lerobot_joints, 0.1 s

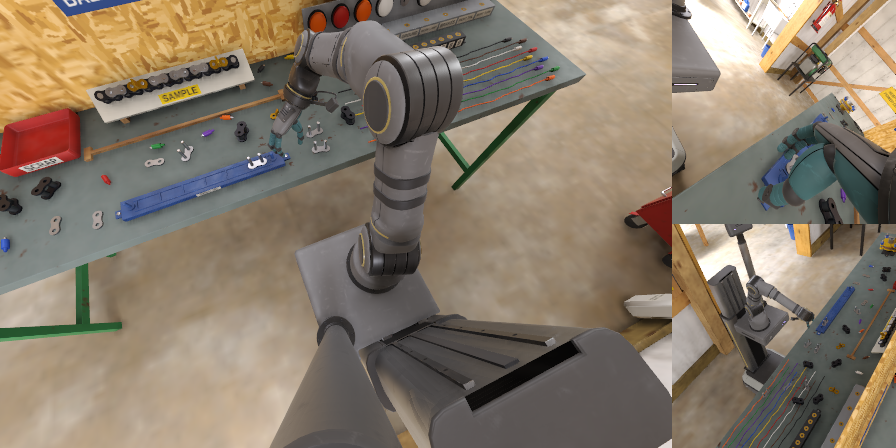R joints 19 18 21 101 31 74 -114, 421 94 92, 0 0 -100, -25 97 0, 47, tips 12 9 105, 20 69 105, 5 69 105. Torso joints 513. Base. Camera -9 135 579, 34 -13 -93, -37 -93 0
{"j1.pos": 18.8, "j2.pos": 18.2, "j3.pos": 21.4, "j4.pos": 100.5, "j5.pos": 30.7, "j6.pos": 73.9, "j7.pos": -114.3, "grip.pos": 59, "thumb_x.pos": 12.5, "thumb_y.pos": 9.2, "thumb_z.pos": 105.0, "index_x.pos": 20.3, "index_y.pos": 69.0, "index_z.pos": 105.2, "middle_x.pos": 5.0, "middle_y.pos": 69.3, "middle_z.pos": 105.2, "t1.pos": 512.8, "forward.pos": 0.0, "left.pos": 0.0, "turn_left.pos": 0.0}

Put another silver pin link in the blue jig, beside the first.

{"j1.pos": 18.8, "j2.pos": 18.2, "j3.pos": 21.4, "j4.pos": 100.5, "j5.pos": 30.7, "j6.pos": 73.8, "j7.pos": -114.2, "grip.pos": 59, "thumb_x.pos": 12.6, "thumb_y.pos": 8.4, "thumb_z.pos": 105.0, "index_x.pos": 20.3, "index_y.pos": 68.7, "index_z.pos": 105.3, "middle_x.pos": 4.9, "middle_y.pos": 69.5, "middle_z.pos": 105.3, "t1.pos": 512.8, "forward.pos": -1.0, "left.pos": -16.6, "turn_left.pos": 1.0}
